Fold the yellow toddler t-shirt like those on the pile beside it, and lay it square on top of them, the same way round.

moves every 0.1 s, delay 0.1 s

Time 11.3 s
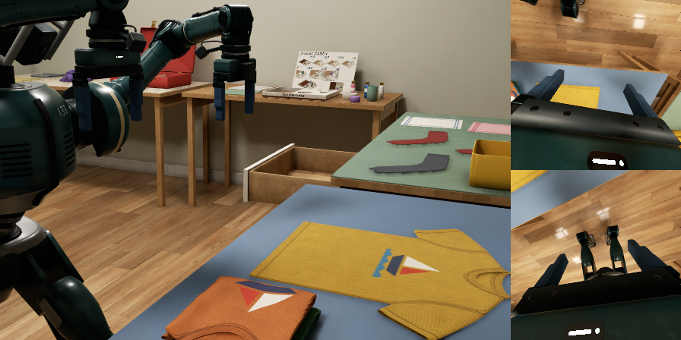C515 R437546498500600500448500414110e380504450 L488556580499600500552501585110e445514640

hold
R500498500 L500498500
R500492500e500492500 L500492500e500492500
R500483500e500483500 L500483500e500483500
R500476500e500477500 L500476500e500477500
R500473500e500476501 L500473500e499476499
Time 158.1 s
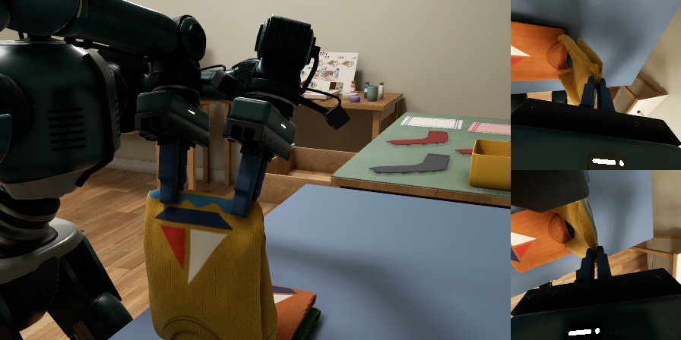C515 R474557424501589455460459418006e431495387 L496558413476591466465459415007e502529503

hold
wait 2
R500501499 L500501499
R498504496 L498504496
R496508492499500500500 L496508493499500501500
R496509492498501501500 L496509492498500501500
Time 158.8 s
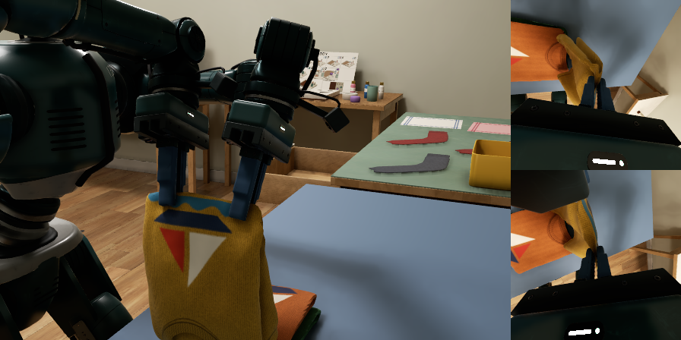C515 R473558423501589455460459418006e430495387 L496560412476591466465459415007e502530503

R497509493 L497509493498500501500
R498509496498500501500 L498509496
R498509497 L498509497499500501500e501502502
R499509500 L499509499e502502504
R501509502 L501509502e503506504
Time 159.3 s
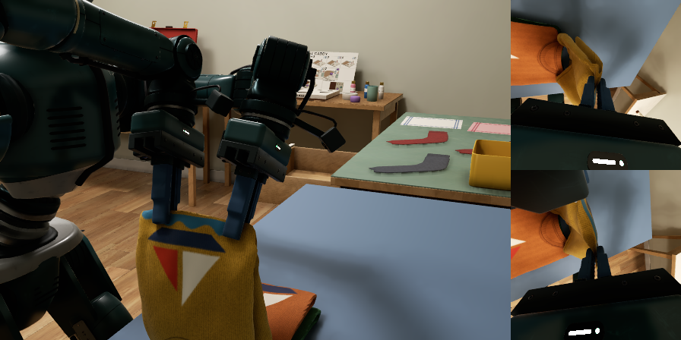C515 R472563420500588453460457419006e431497385 L494564410475590464466457416007e501532502

R501508503 L502508503e502508504
R502506503 L502505504e503505505
R502503505 L502503505499500500500e505503506
R503500507 L503500506e505502508
R504499509499500500500 L504499508e505501509
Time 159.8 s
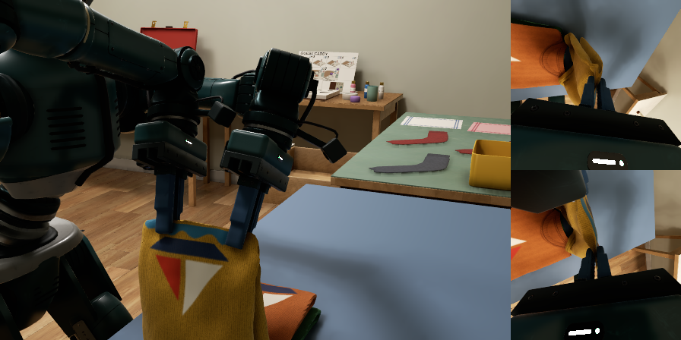C515 R473567422500588453460457419006e433498386 L495568412475589463466456417007e503535504

R504499510 L505499510e506501511
R505499512 L506499512499500500500
R505499512499500501500 L505499513
R506499513 L506499513499500501500
R506499513 L506500513
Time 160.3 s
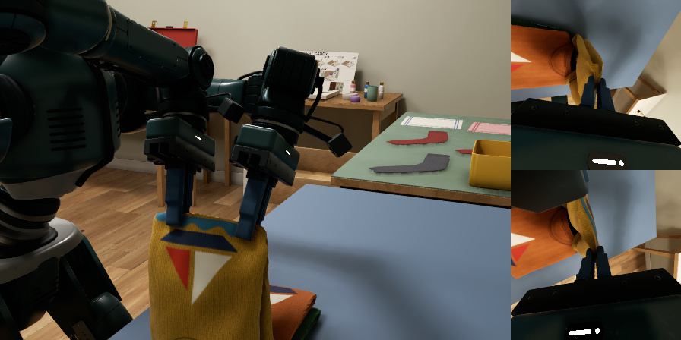C515 R475566428499588452461455420006e438498391 L498567418475589462466455417007e506536510

R506500513499501500500 L506500513
R505500513 L506500513499500500500
R506501513499500500500 L506500513
R506501513 L506501514499500501500
R506502514499500501500 L506501514499500501500
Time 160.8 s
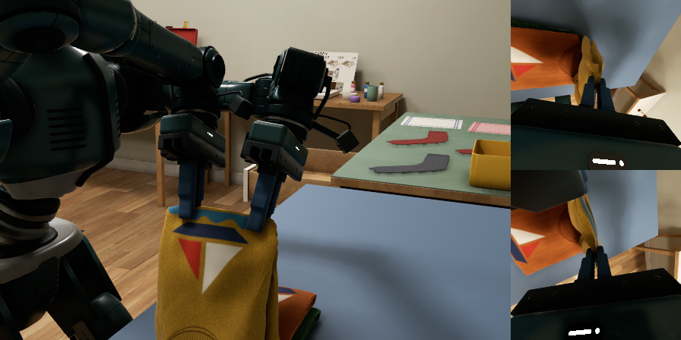C515 R478566435499587451461454420006e444498397 L501567425474588461467454418007e509537517

R506502515e511498517 L507502514
R507502515498500500500 L507502514499500500500
R507502514 L506502514498500500500
R506503513 L506503514e504503517
R506503513499500501500 L506504514499500501500e504501516
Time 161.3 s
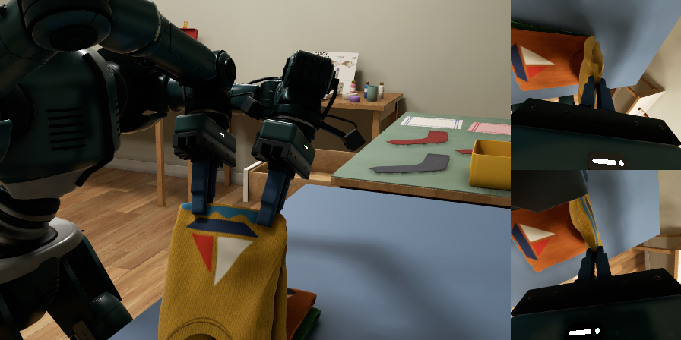C515 R482567442498586449461452421006e450497406 L504568432473587459467452419007e512540525

R506504513 L506505513499500501500
R505506513499500500500 L507506513499500501500
R505506513499500500500 L506505513
R505508513498500501500 L505507513499500501500
R506508513 L506508513498500500500
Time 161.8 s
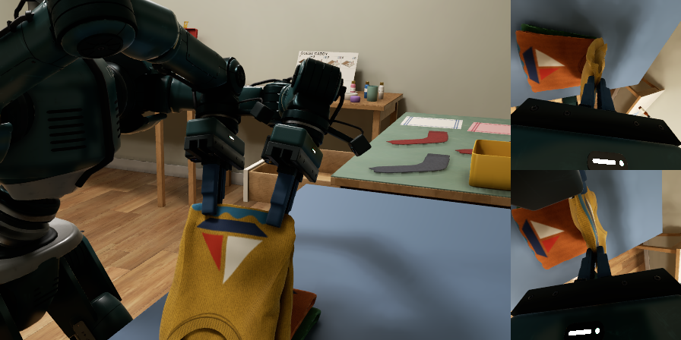C515 R485570449497585447461450422006e454500413 L507571439472586458468450419007e513542533

R505508511 L506509511
R503505507499500500500 L503505507
hold
L500500500
hold
